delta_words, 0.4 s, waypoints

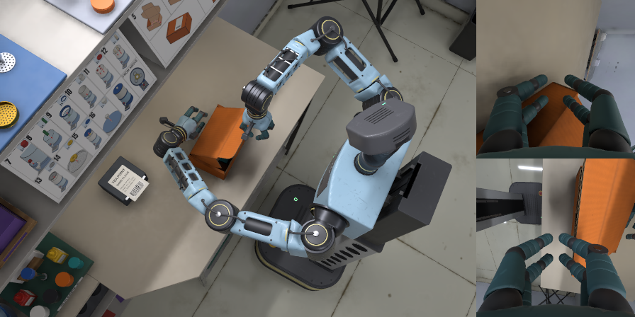R 123 1283 544, 9 100 -4, -89 10 44, 8, tips 18 -11 131, 19 12 131, -19 13 131, -19 -12 131. L -70 1430 654, 43 57 70, 25 -82 52, 24, tips 19 20 131, 19 -20 131, -19 -20 131, -19 20 131. Base. Camera 1491, 5 94 33, 100 -5 0

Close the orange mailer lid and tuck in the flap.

R left 1 down 28 tipaway 3 tipleft 6 close 8t500508497i500487496m500486495r500513495 L right 7 down 6 near 4 tipaway 0 open 1t499502500i500499500m500500500r500500500 B500500500
